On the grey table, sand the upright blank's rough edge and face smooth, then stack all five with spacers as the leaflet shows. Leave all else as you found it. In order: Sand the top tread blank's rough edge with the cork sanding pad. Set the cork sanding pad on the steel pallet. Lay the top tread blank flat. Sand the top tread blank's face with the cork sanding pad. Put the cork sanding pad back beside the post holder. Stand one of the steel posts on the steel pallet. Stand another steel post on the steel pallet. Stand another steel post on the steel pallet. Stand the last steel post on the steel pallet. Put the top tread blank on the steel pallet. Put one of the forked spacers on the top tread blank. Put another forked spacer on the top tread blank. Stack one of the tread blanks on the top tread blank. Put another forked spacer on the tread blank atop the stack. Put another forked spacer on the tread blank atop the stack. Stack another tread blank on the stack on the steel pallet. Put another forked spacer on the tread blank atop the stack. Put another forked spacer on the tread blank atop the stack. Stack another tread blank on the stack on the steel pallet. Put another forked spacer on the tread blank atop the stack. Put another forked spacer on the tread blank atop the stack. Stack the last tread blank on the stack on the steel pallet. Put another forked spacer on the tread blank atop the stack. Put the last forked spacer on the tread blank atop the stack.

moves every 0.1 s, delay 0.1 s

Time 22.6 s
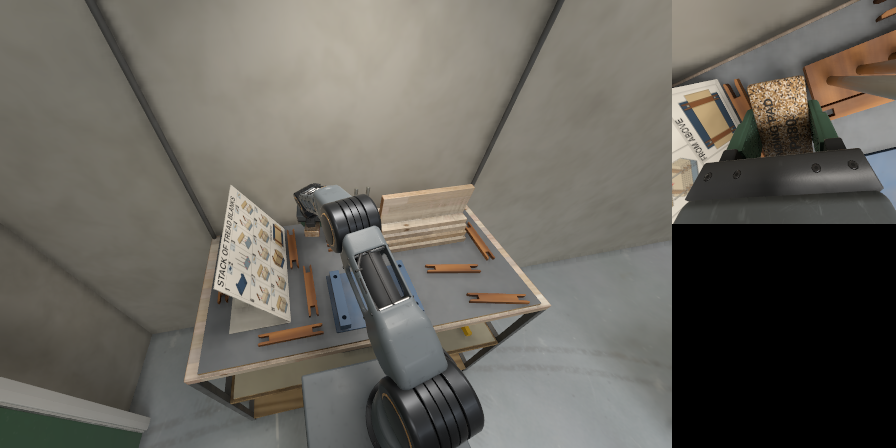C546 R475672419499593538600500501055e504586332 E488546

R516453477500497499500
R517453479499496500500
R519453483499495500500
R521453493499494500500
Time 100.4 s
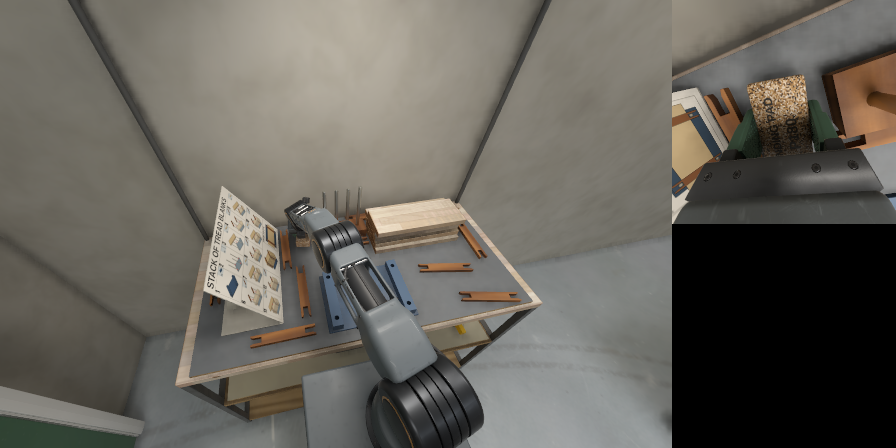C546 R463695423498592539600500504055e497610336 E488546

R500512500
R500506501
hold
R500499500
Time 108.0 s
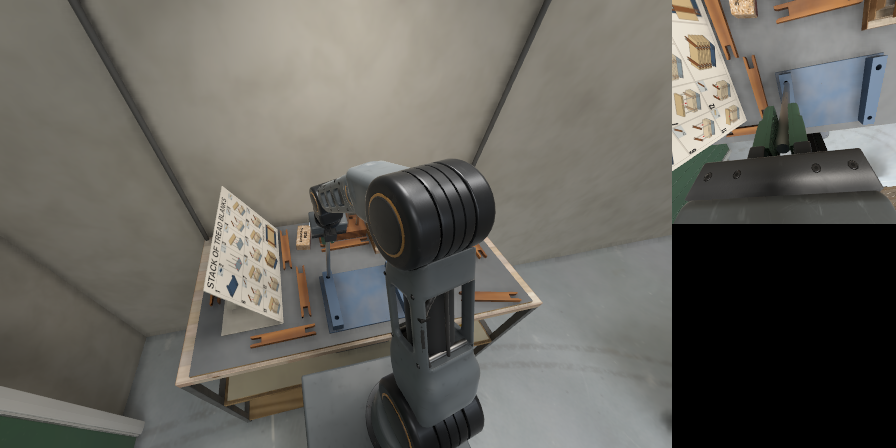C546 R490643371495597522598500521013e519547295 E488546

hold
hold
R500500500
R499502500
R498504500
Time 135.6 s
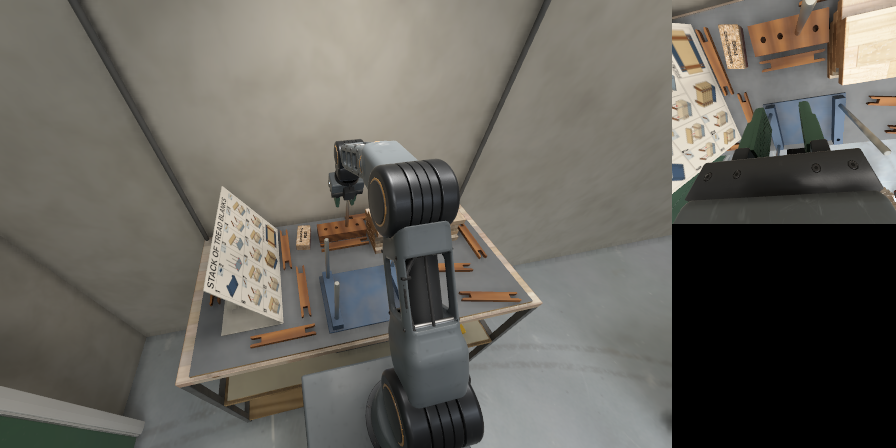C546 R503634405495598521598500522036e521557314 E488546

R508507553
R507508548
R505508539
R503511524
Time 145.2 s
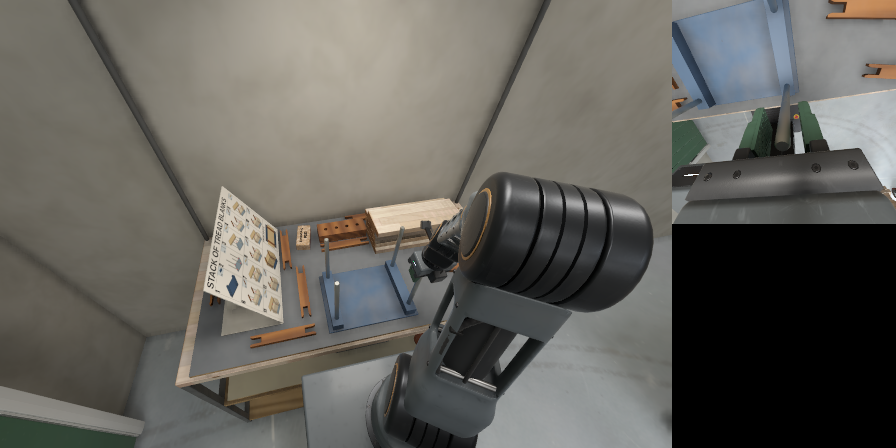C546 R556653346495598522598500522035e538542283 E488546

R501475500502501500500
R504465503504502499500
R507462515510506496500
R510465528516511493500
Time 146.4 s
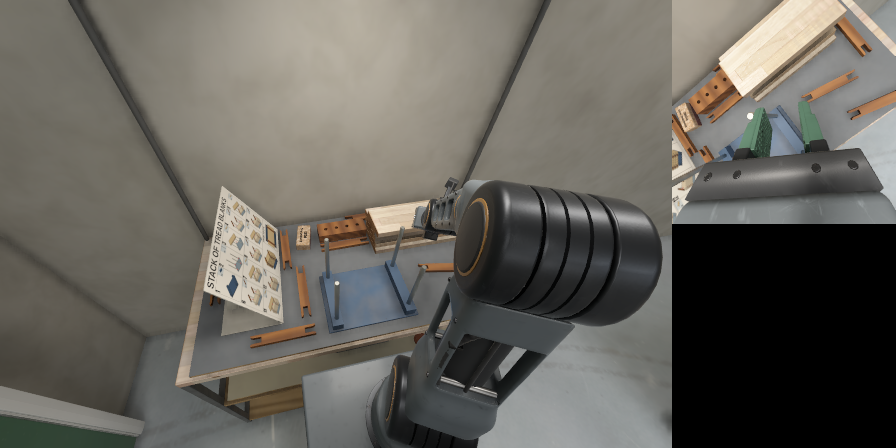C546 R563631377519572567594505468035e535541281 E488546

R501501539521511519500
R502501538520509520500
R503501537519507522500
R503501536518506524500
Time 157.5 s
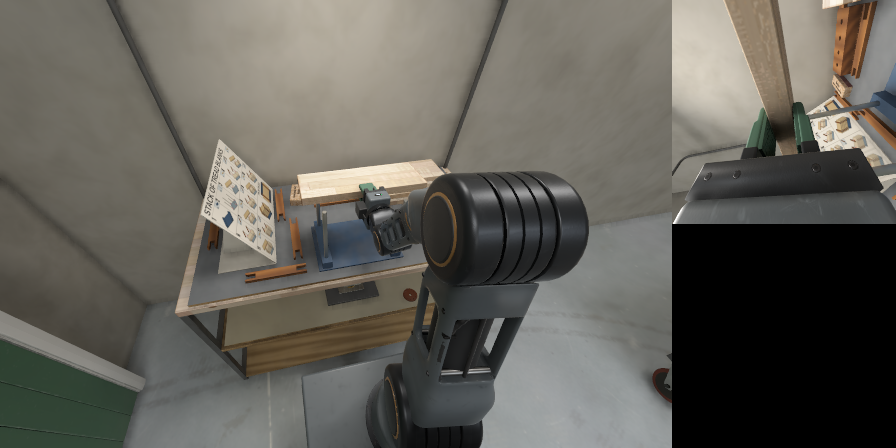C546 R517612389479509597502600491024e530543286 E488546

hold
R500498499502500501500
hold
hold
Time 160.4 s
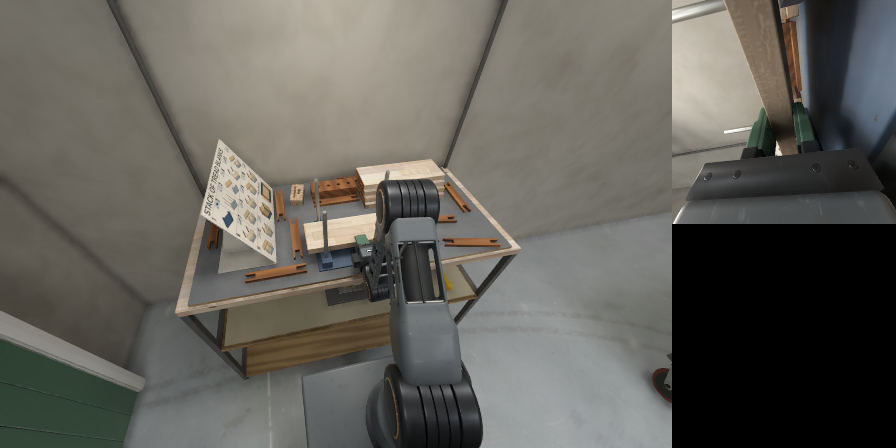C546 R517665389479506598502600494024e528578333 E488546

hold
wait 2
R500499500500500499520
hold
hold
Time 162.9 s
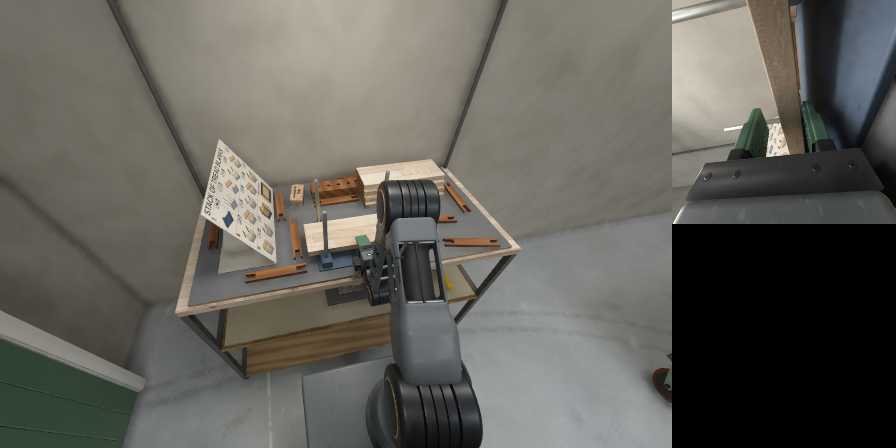C546 R517666385479506598503600494044e528578333 E488546

R504491484495499495500
R500482498491498490500
R494469509489497485500
R489459513490495482500
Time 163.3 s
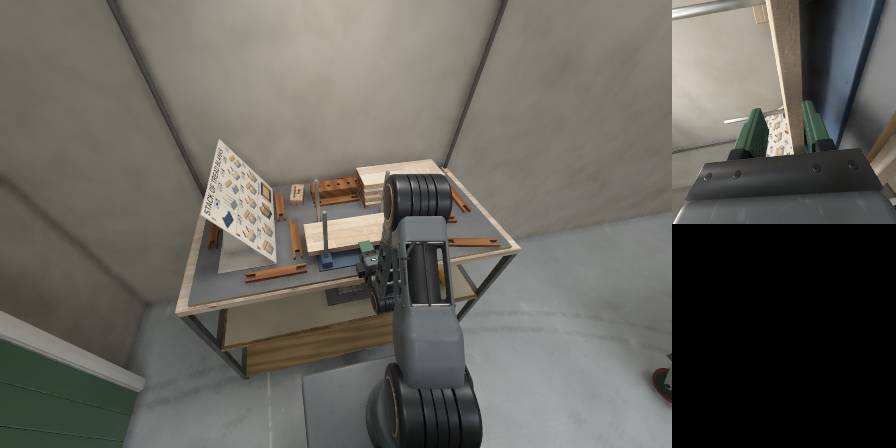C546 R519662378478514597510599487044e530570328 E488546

R486451515492494481500
R484449514494493482500
R480449514495492482500
R476451514495492482500
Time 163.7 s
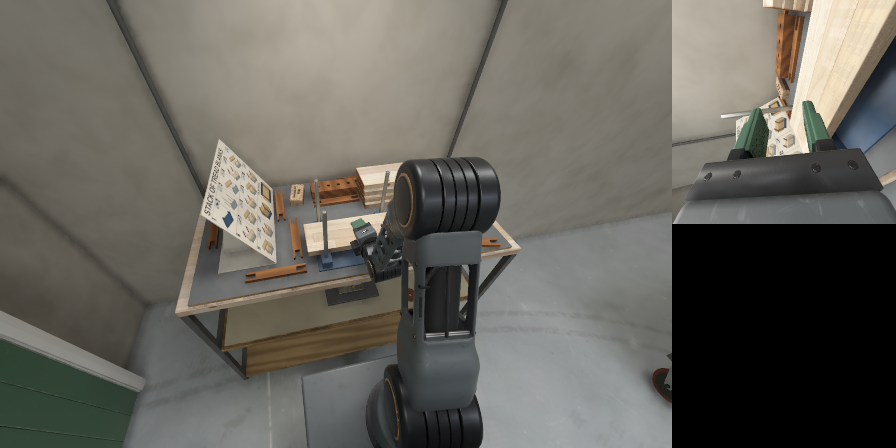C546 R513643384477532592537590478044e528550304 E488546

R471454514495490482500
R466458514495489482500
R460465513493487480500
R454473512491485479500
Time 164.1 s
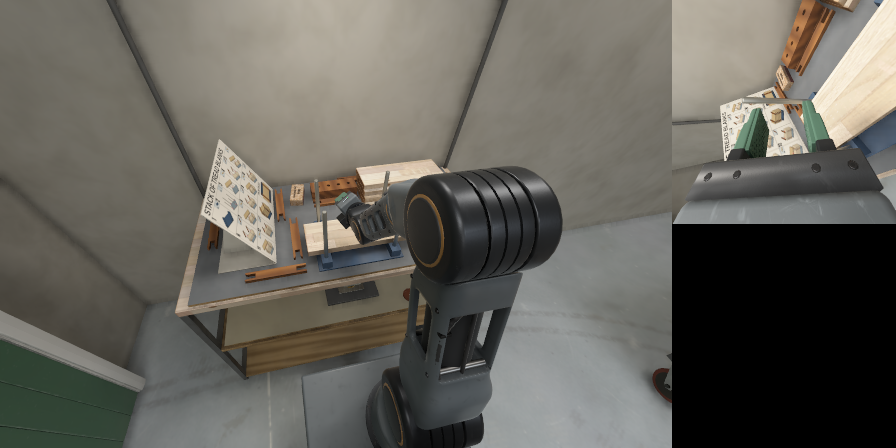C546 R501623390475544586562575480044e527543287 E488546

R451486510489484478500
R450499509487484478500
R453514507486484478500
R456524505484484478500
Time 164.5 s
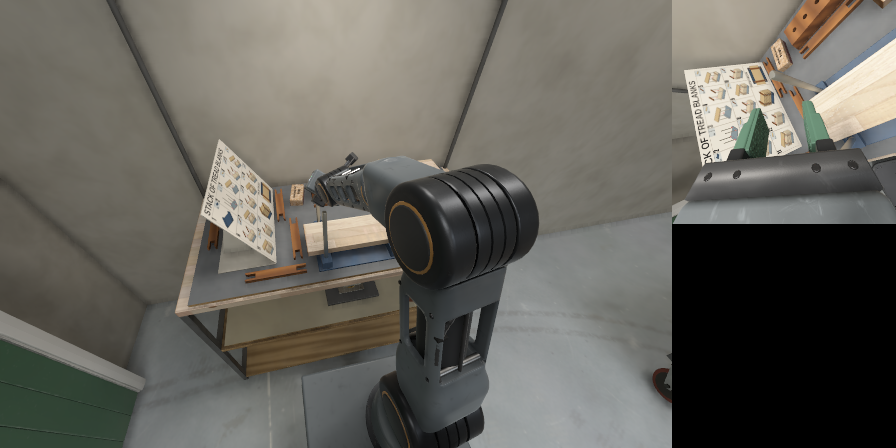C546 R482616395474565572586549487044e522544290 E488546

R463533505482485479500
R469538505481486480500
R474545505480487480500
R478549505480488480500
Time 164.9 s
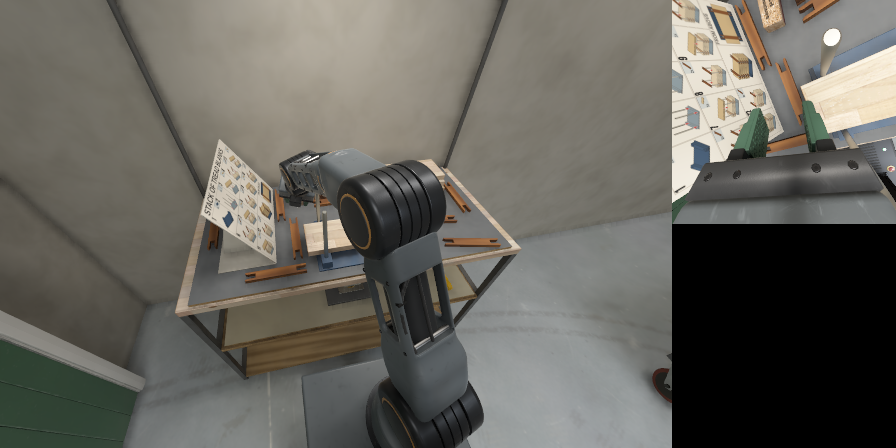C546 R465628397485587547598517500044e510554305 E488546

R482552506480489481500
R487554507480491483500
R491554508482493486500
R496553507485495489500
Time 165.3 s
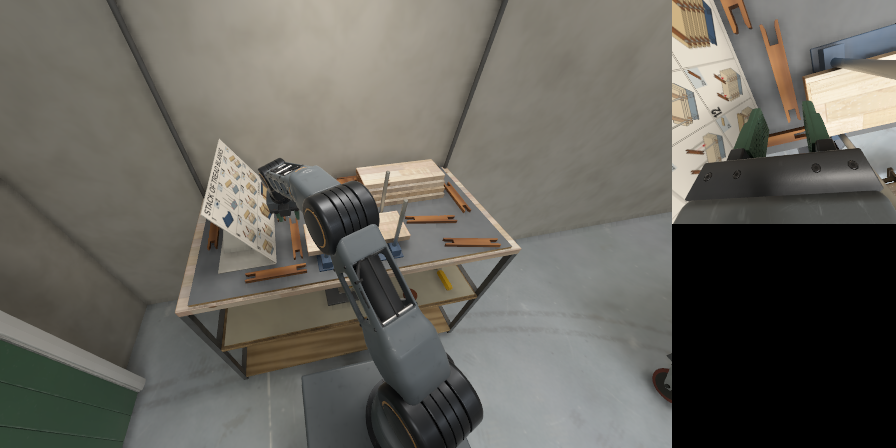C546 R457650400506598519599491515044e497576322 E488546

R501542504491498493500
R504528501496500497500
R503513500
hold
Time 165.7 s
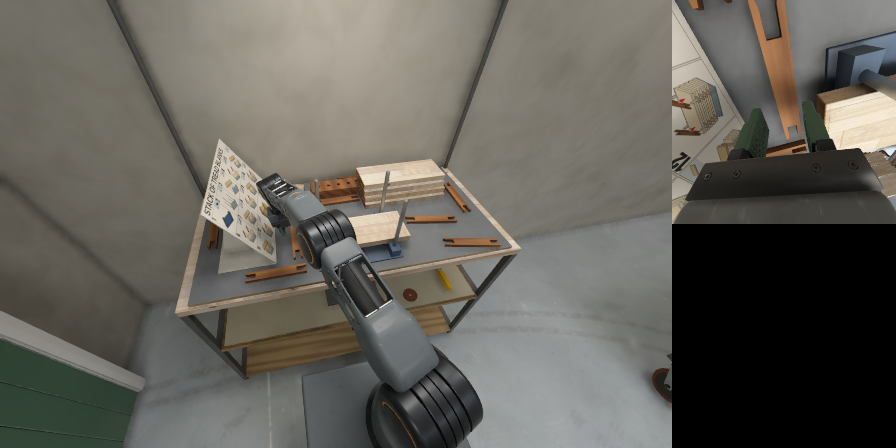C546 R457668401517599504596483521044e491597330 E488546

hold
hold
hold
R500500500
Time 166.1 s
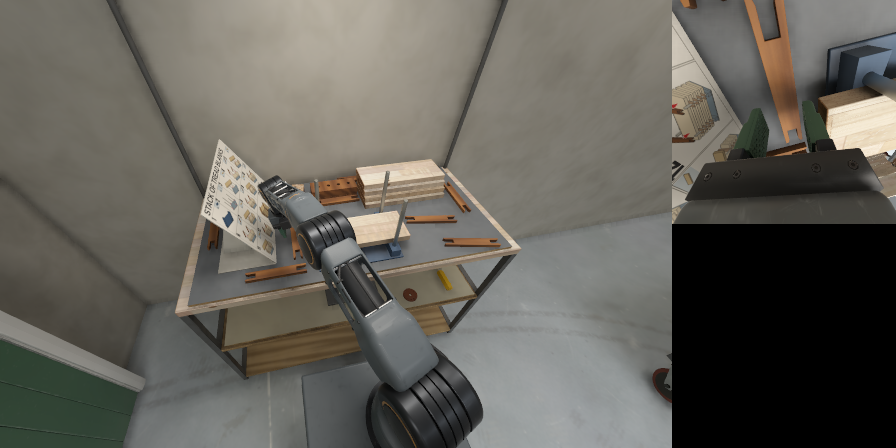C546 R457669402517599504596483521044e491598330 E488546

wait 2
R502506500500500500496
R504513500
R505518501
R504518501
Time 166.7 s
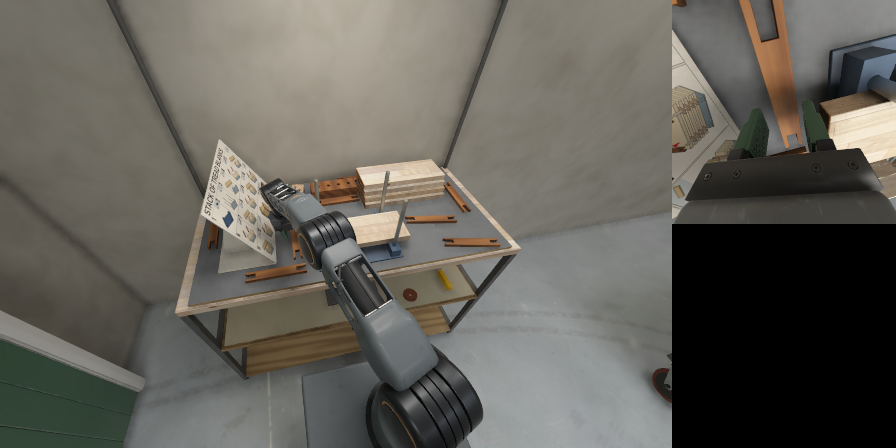C546 R458673402517599504596483521044e492598331 E488546

R504516500
R503513500
R501507500
hold
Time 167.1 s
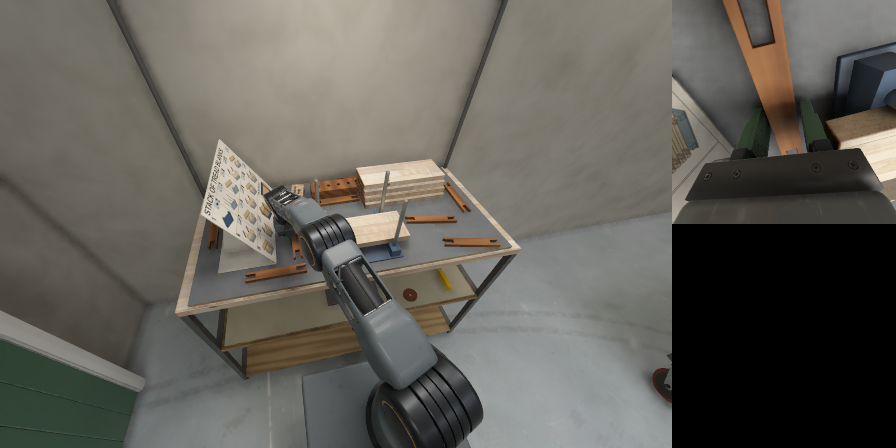C546 R459679402517599504596483521040e492601332 E488546

R500501500500500499460
hold
hold
hold
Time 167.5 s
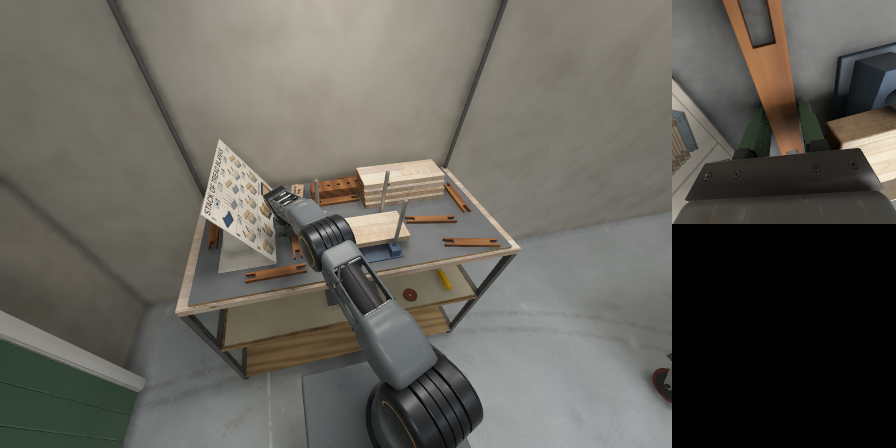C546 R459679402517598504596482521033e492602332 E488546

hold
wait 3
R499494500
R498485500
R497469499
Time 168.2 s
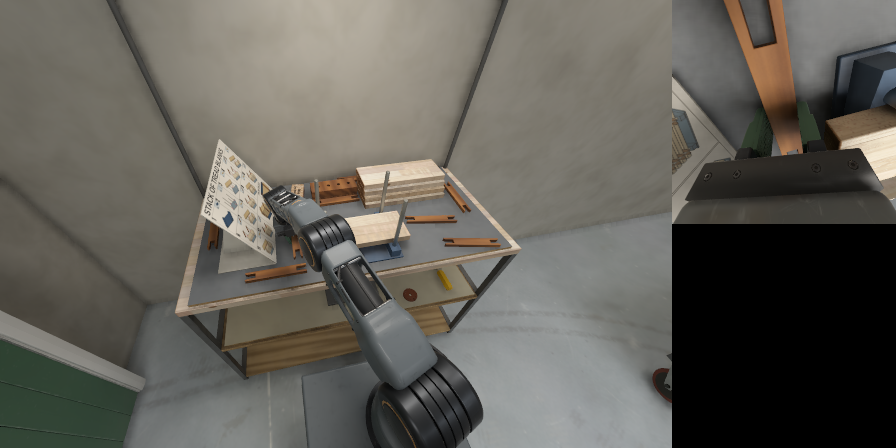C546 R459677402518598504596482521032e492601331 E488546

R497458497
R501450494
R505448493
R509447492
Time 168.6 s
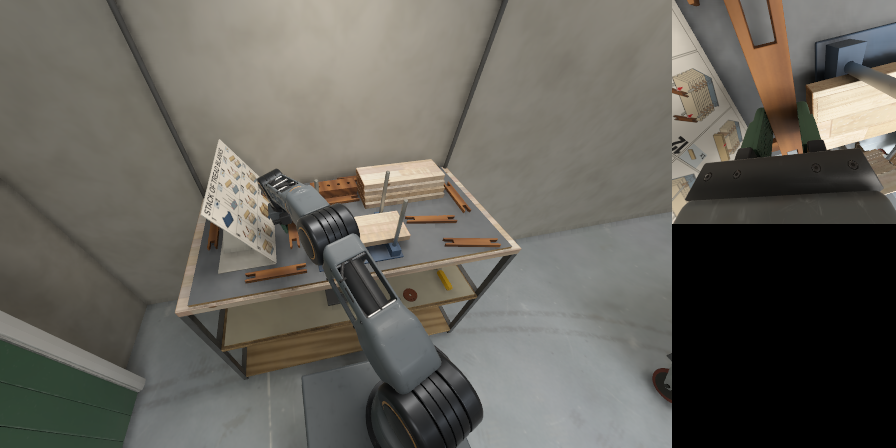C546 R459659400517598504596482521032e493592329 E488546

R511448491
R511448490
R512449490
R515449491500499500500
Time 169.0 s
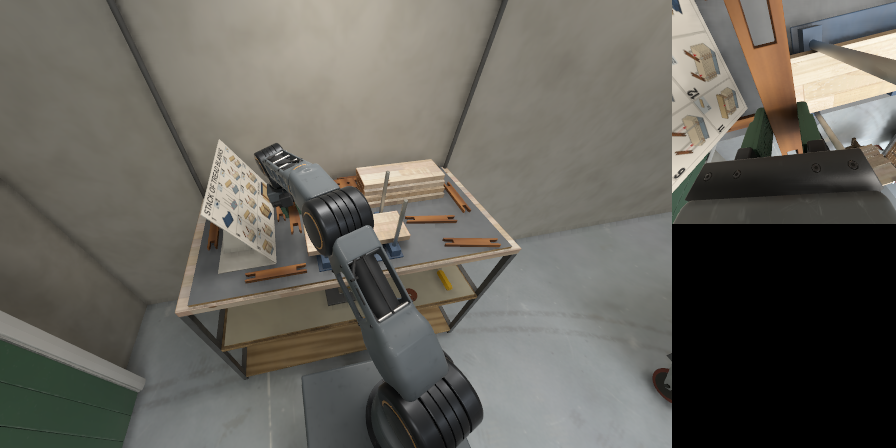C546 R463637396517598504596482521032e497577323 E488546

R520450492
R528456493
R535463495
R538474497
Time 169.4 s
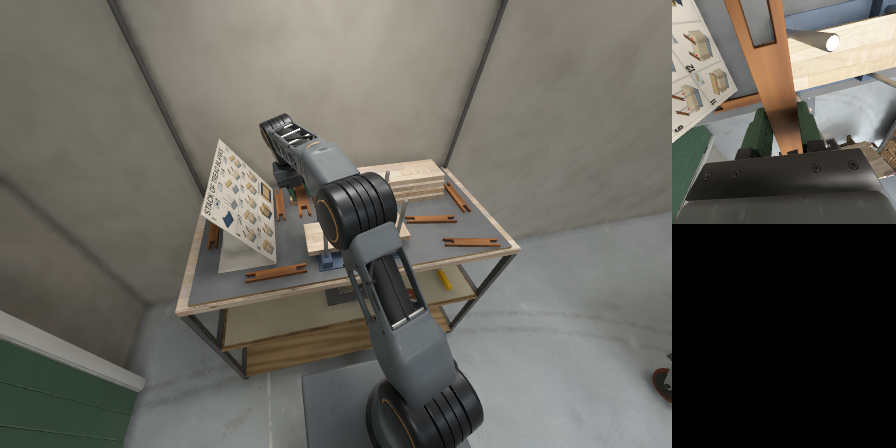C546 R473618393517598504596483522032e503565317 E488546

R535484498
R522498499
R509507499
R502507500
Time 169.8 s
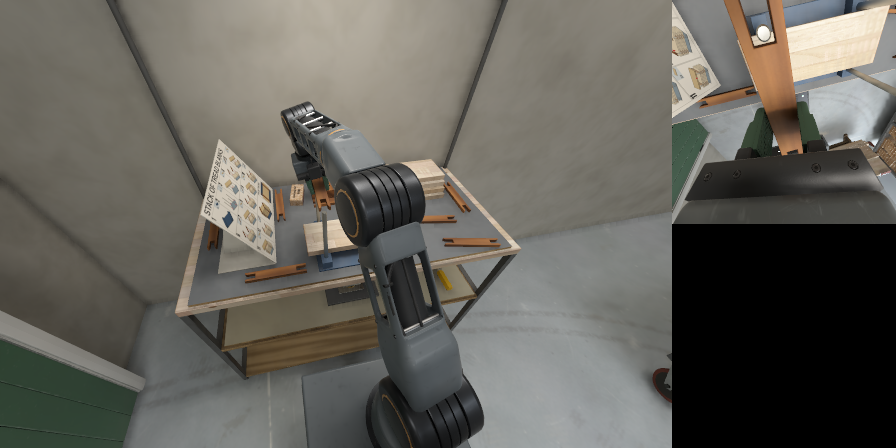C546 R485613392517598504596483521032e510559313 E488546

hold
hold
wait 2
R500504498
R500509497499501501500
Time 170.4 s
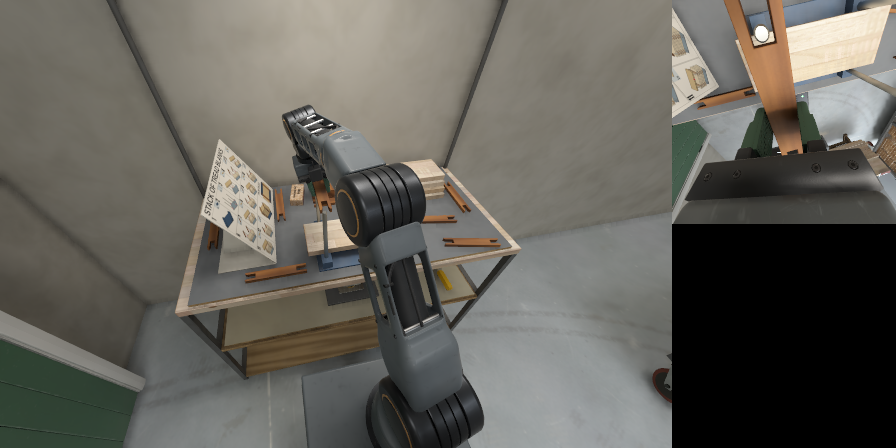C546 R485614392517598504596482521032e511559313 E488546

R500513498
R500517499
R500525499
R500533500
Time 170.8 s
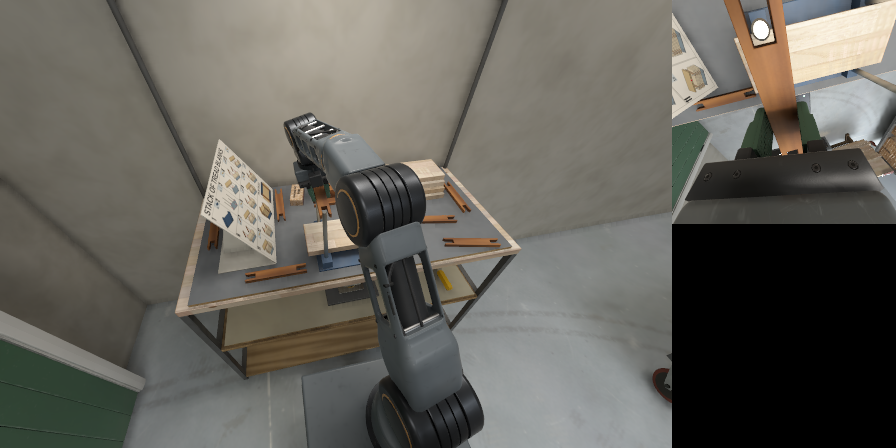C546 R485620391516599503596483521032e510559313 E488546

R500542501
R500549501
R500551500
R500551500
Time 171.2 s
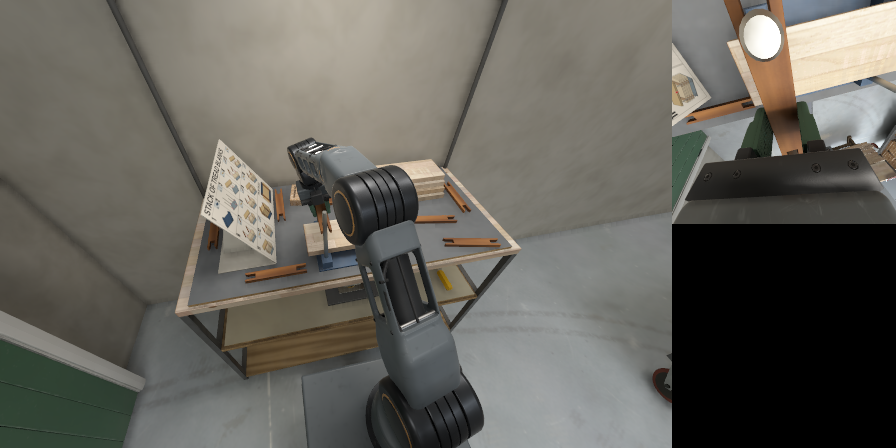C546 R485637391516599503596483521032e509562316 E488546

R500549500
R500544500
R500532499
R500518500
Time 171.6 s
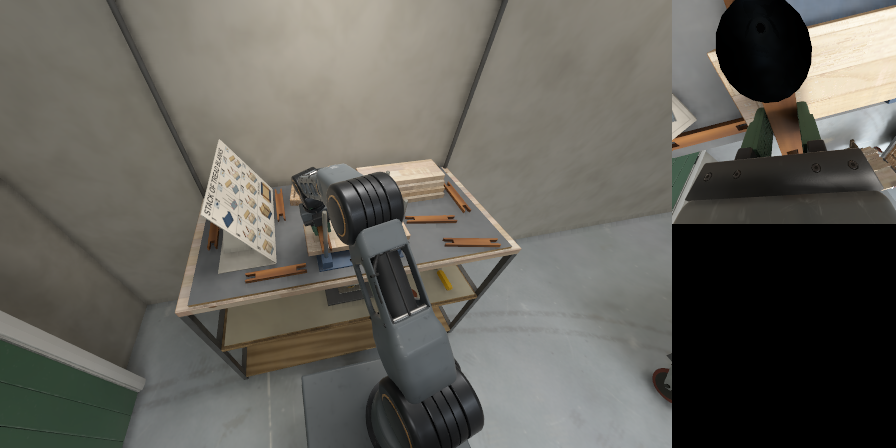C546 R485657391517599503596483521032e507569322 E488546

R500508500
hold
hold
hold
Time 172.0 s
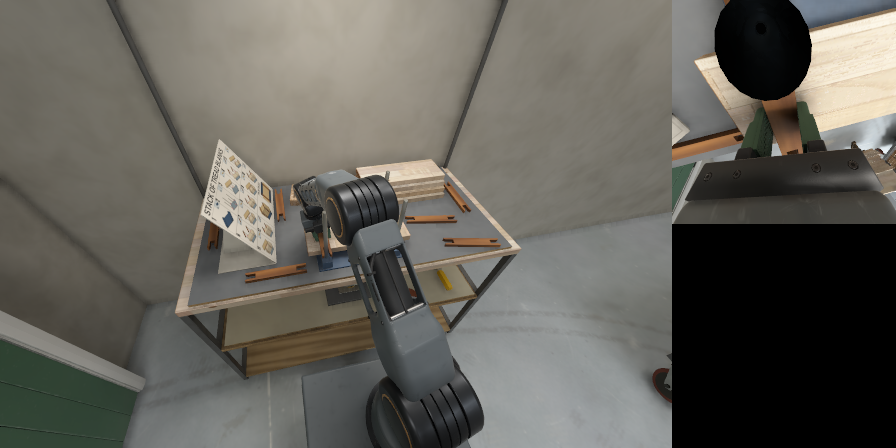C546 R485663391516599503596483521032e506571323 E488546

hold
R500500500500500500510
hold
hold
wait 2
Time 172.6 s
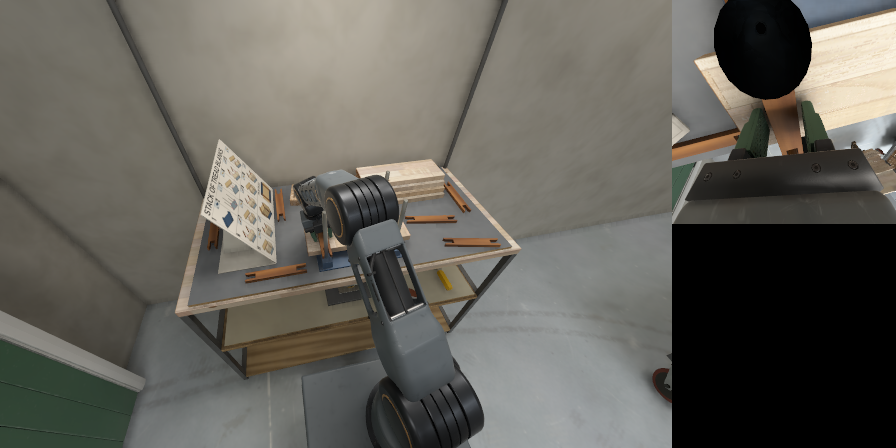C546 R485663391516599503596483521042e506571323 E488546

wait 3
R500492500
R500484500
R499475499500498500500
R497472498500495500500
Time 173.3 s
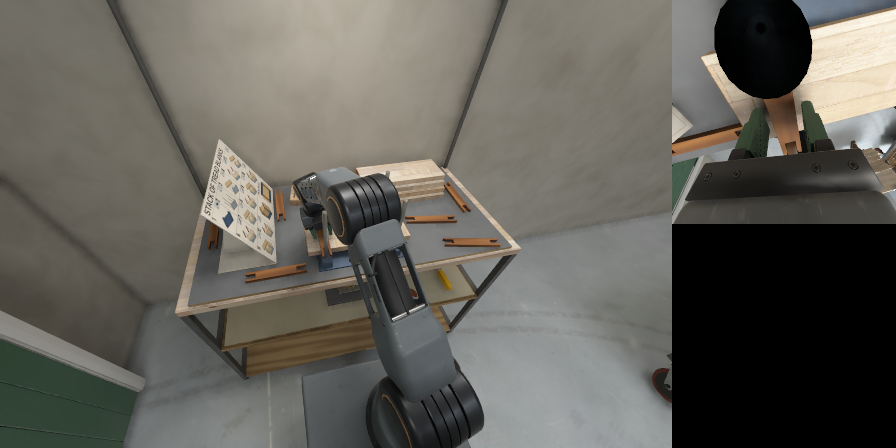C546 R485658391516599503596483521042e506569322 E488546

R491479494499486501500
R485489490497477502500
R481496488497472502500
R481498486497470502500
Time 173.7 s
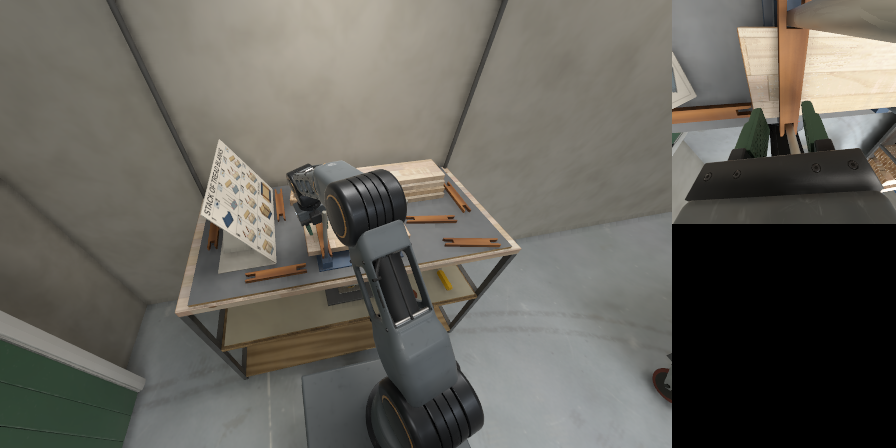C546 R480651388514599505589486544042e507565318 E488546

R481498484497470502500
R481499484497470502500
R481503482497470502500
R479506481497471502500
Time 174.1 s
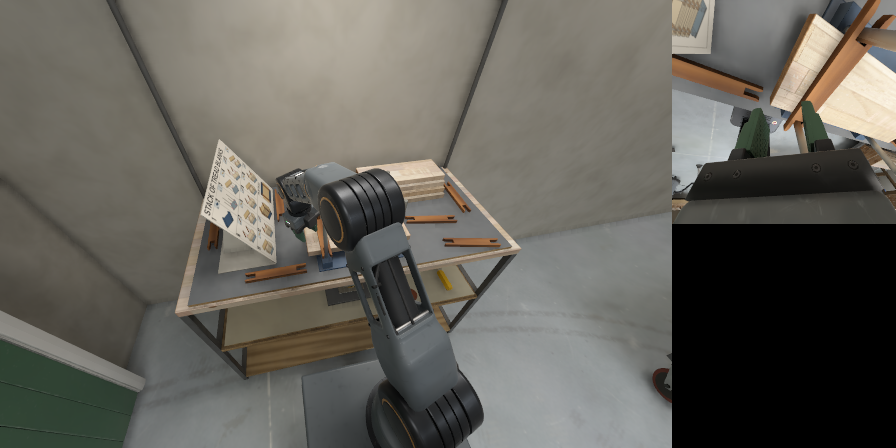C546 R472650382509599506561490579042e505562314 E488546

R477510479497471502500
R475514479497470502500
R473518479497470502500
R471522480497470502500
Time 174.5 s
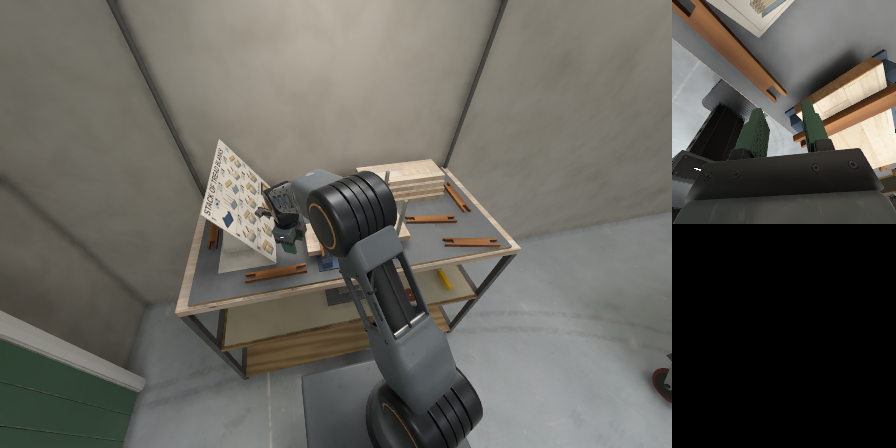C546 R462655373504600504522495597042e501561311 E488546

R471526481497471502500
R473526484497475502500
R483523490498484502500
R493519495499492501500
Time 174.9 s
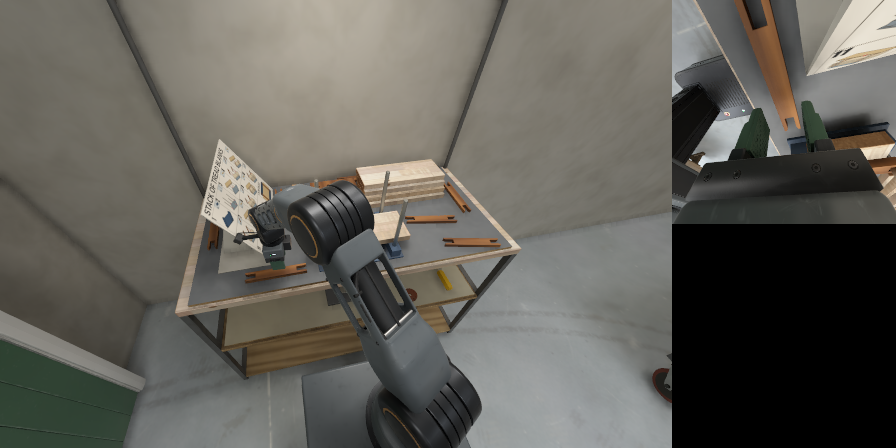C546 R450666365500600501483499599042e494566312 E488546

R499511499
hold
R500500500
hold
hold
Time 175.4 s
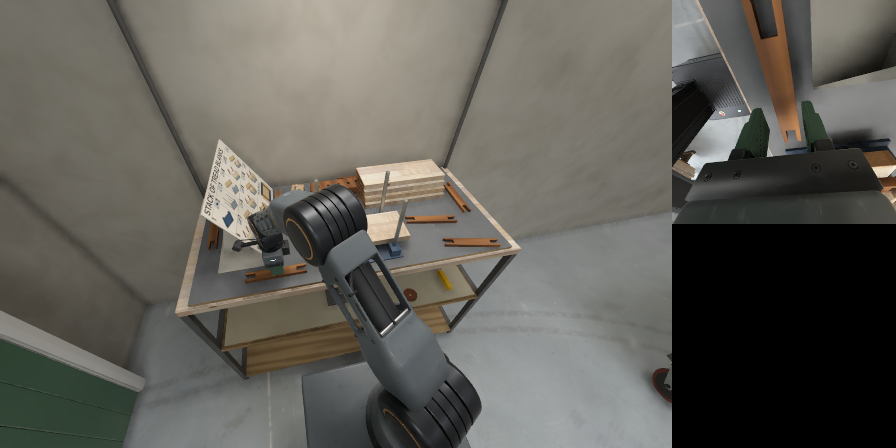C546 R450670365500600500479500598042e492569313 E488546

R500505500
R499511500
R499517501
R499519501
R500518500
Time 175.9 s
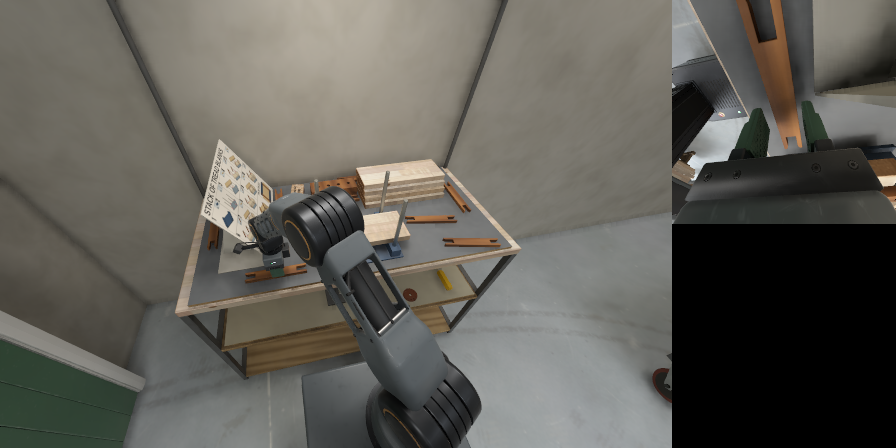C546 R449674365500600500479500598042e491571314 E488546

R499513500
R500507499
hold
hold
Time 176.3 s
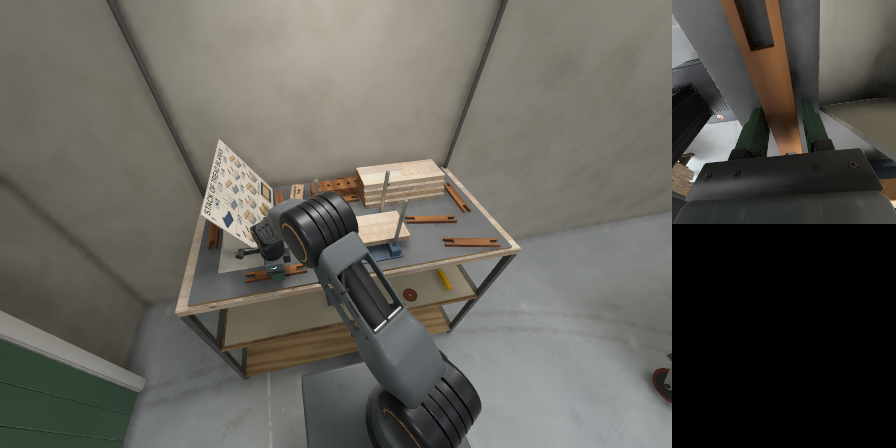C546 R449680365500600500479500598042e490574316 E488546

R500500500500501500460
R500500500500501500460
R500500500500500500460
hold
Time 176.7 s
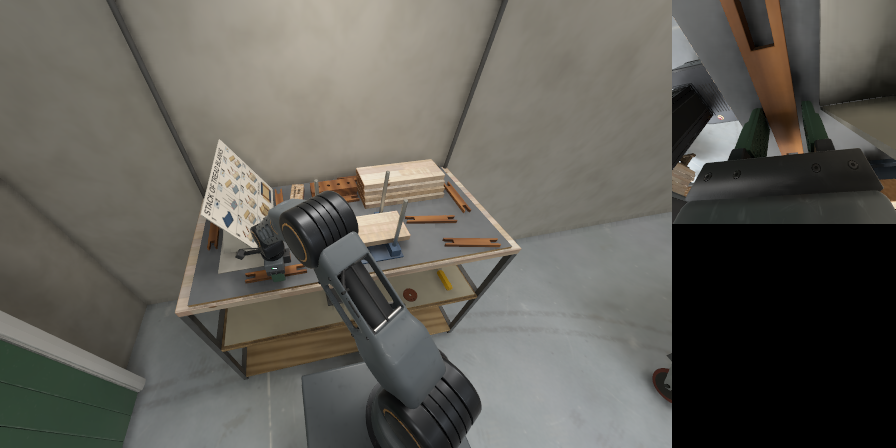C546 R449680365500600500480500598042e490574316 E488546

R500500500500500500464
hold
hold
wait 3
R500493500
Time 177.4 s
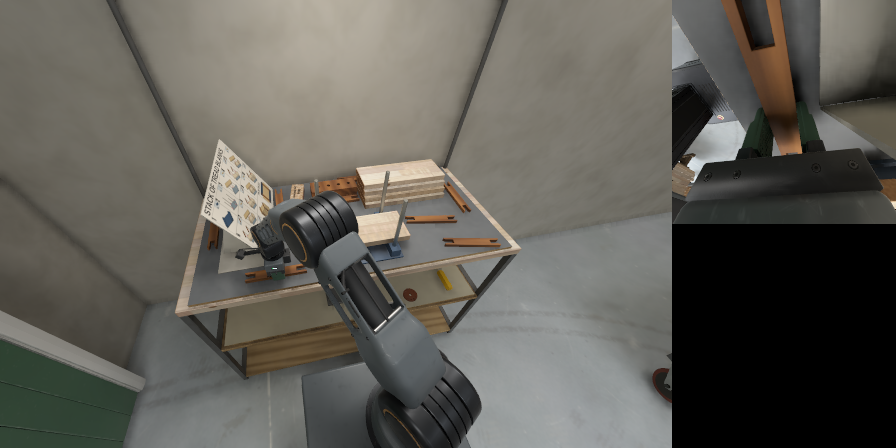C546 R449680365500600500480500598031e490574316 E488546

R500484500
R501471497500501500500
R503460493500503500500
R506452491500505500500
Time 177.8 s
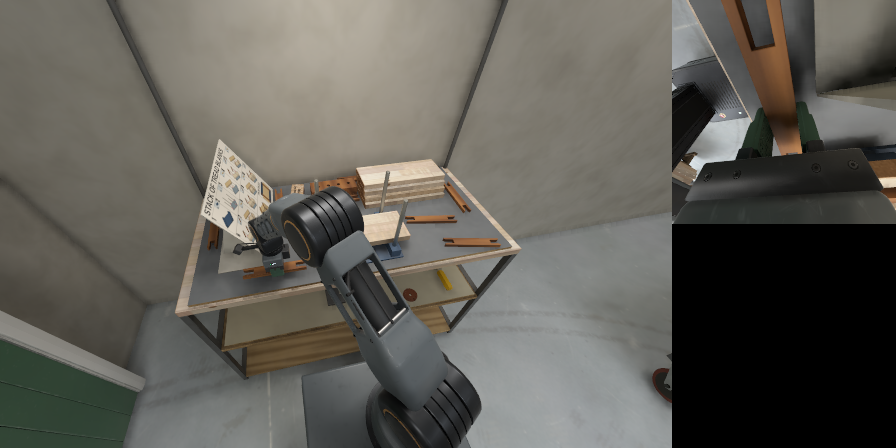C546 R449671364500600500481499598031e491570314 E488546

R509448490500506500500
R512447492500508499500
R514447495500509499500
R518449499500511499500
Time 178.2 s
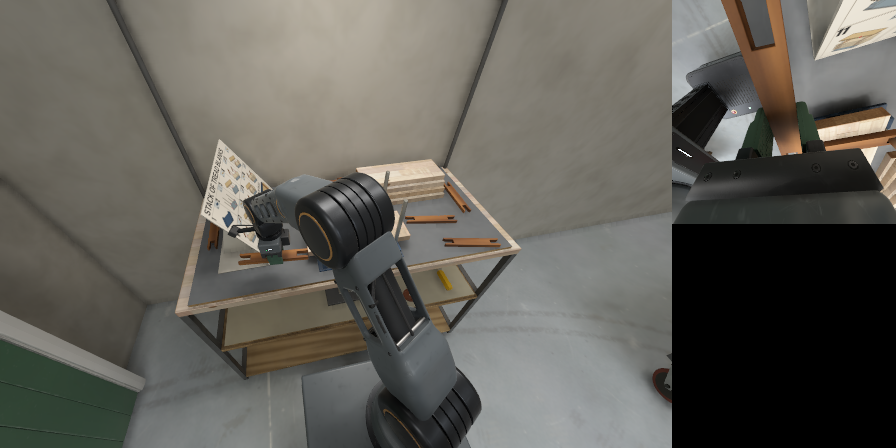C546 R454649360500600501491499600031e499558305 E488546

R523450503500512499500
R527452508500514500500
R531455512500515500500
R535460516500516499500
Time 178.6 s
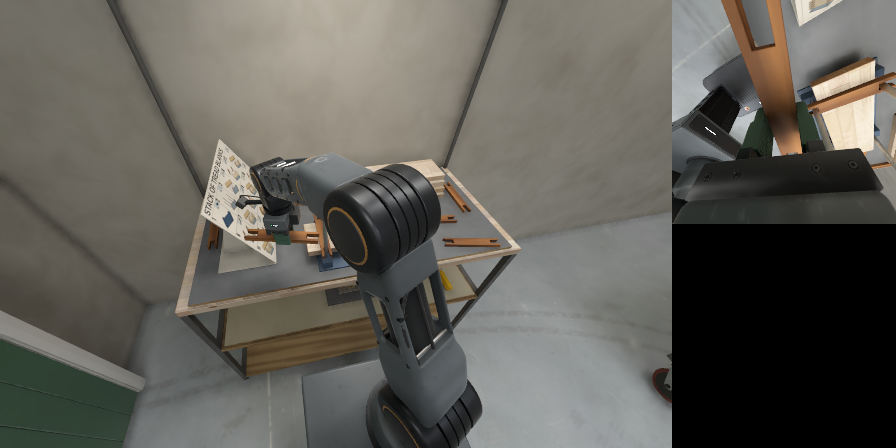C546 R464628362500600501510499600031e508550297 E488546

R538465519501517499500
R541470522501519499500
R543476525501520499500
R545481527501520499500
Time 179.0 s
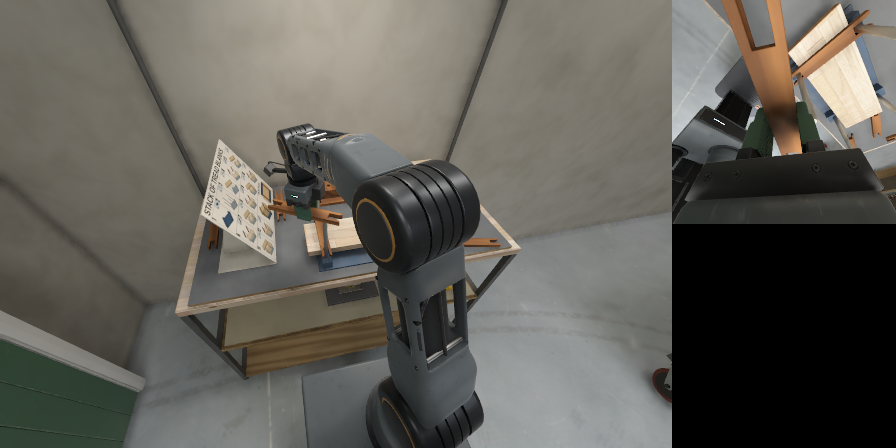C546 R480614370502600502535498594031e516547295 E488546

R545485528501520499500
R546489528501520499500
R547493529501521499500
R548497529501521499500
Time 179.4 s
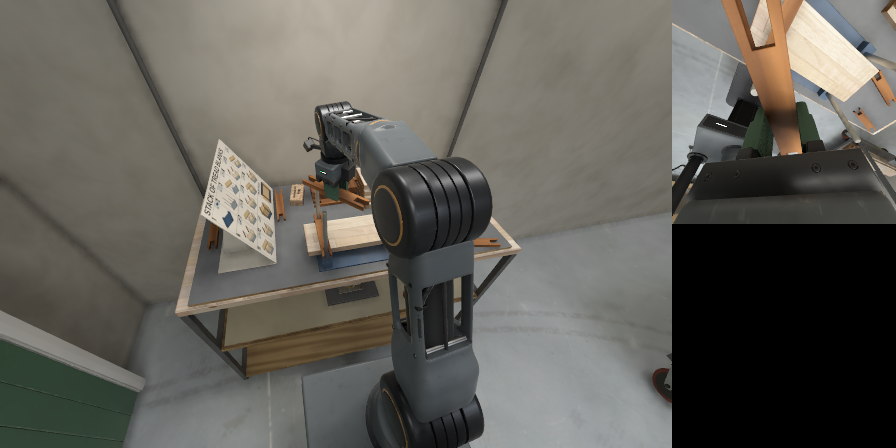C546 R500608382503600502561496579031e521548299 E488546

R548499528501521499500
R548502527501521499500
R548504527501522499500
R549506526501522499500
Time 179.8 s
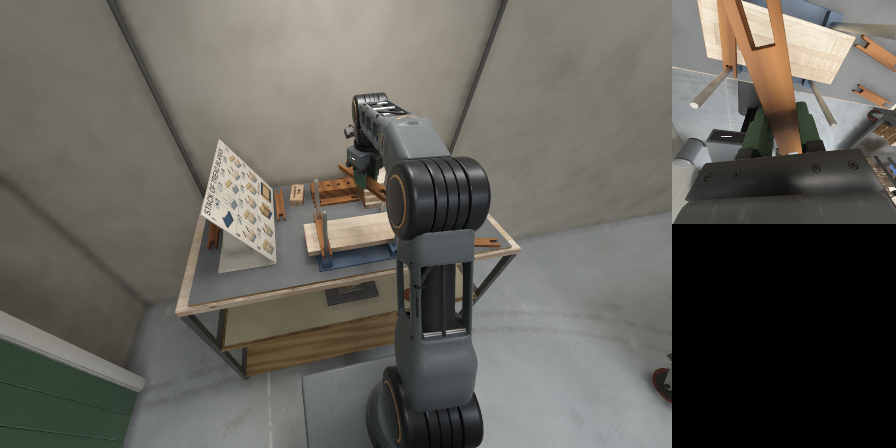C546 R520608394505600502583495556031e526552308 E488546

R549507524501522499500
R544508519501520499500
R536510515501517499500
R522512509501511499500
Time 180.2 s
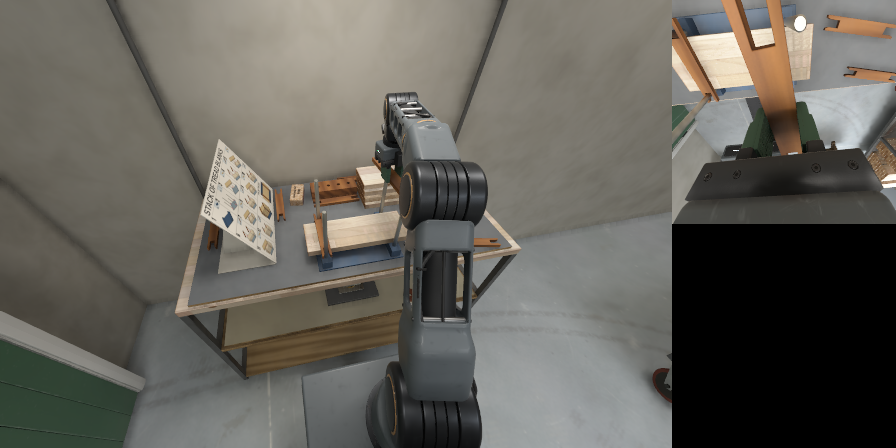C546 R539611403506600501596494528031e532559317 E488546

R509512503
R501508500
hold
hold
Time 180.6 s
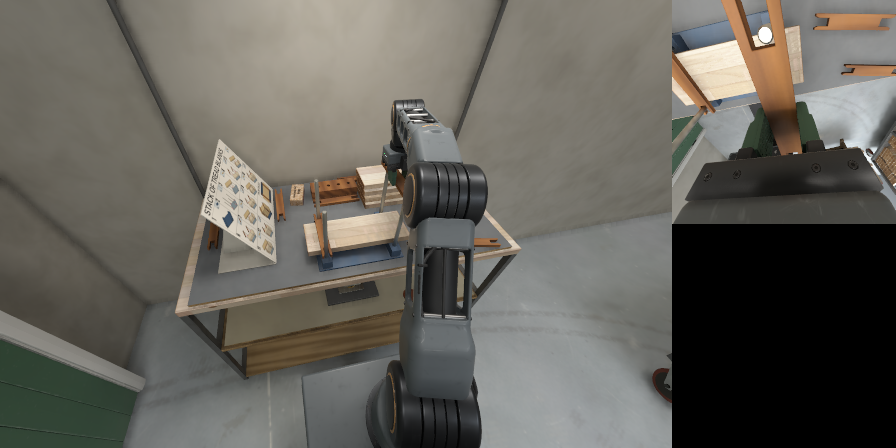C546 R544615404507600501597493521031e535561320 E488546

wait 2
R500504498
R500509497500501500500
R500513497
R500516499
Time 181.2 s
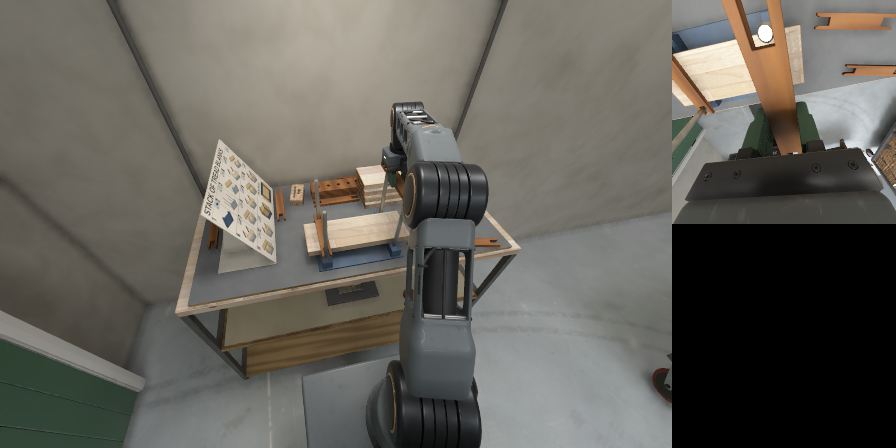C546 R543617404507600501598493521031e535561319 E488546

R500524499
R500533500
R501543500
R501549501
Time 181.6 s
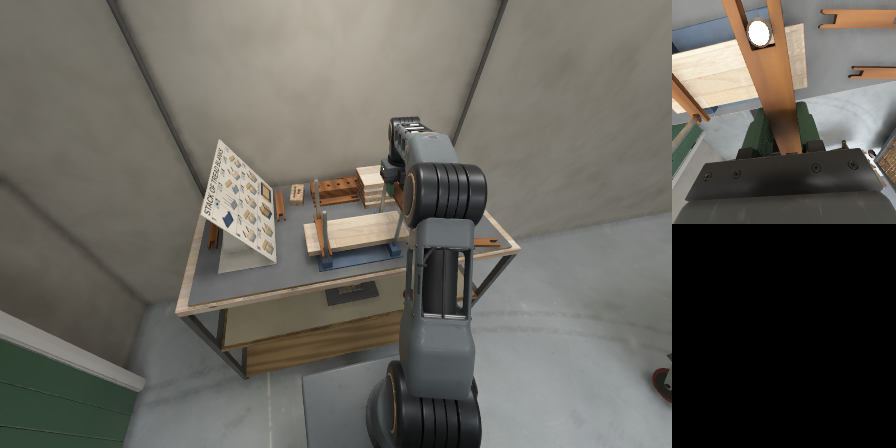C546 R543627404507600501598493521031e535562320 E488546

R500551501
R500550500
R500548500
R500545500
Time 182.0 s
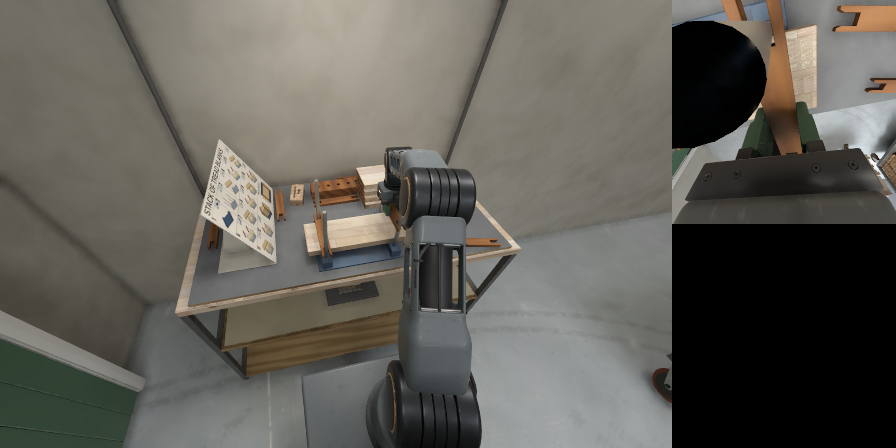C546 R544649404507600501598493521031e535567325 E488546

R500533500
R500519500
R500507500
hold
